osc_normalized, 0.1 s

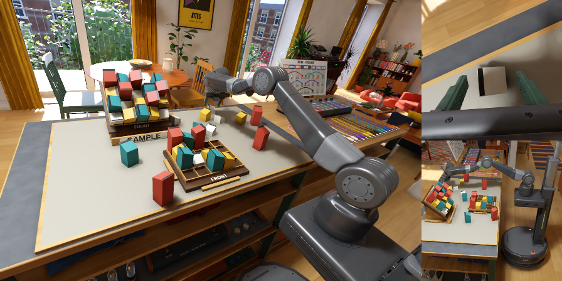R 918 -7 67, 44 -16 -88, -33 -94 0, 72. Base. Camera -74 625 515, 71 -48 -51, -48 -87 14

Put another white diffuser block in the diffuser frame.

[0.003, -0.001, -0.036, 0.000, 0.000, 0.000, -0.32, 0.000, 0.000, 0.000]
